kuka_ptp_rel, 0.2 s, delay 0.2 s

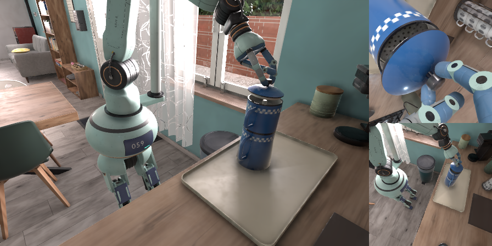R joints -32 4 111 -50 35 70, 511 197 286, 67 -5 -74, 74 -4 67, 29, tips 0 34 130, 17 5 148, -15 6 147. Torso joints 307. Base. Camera 788 -374 463, -65 59 -47, 67 74 1

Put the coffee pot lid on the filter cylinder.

PTP_REL {A1 0.70, A2 -0.57, A3 2.62, A4 -4.53, A5 -4.02, A6 5.85}
GRIP(14.2)
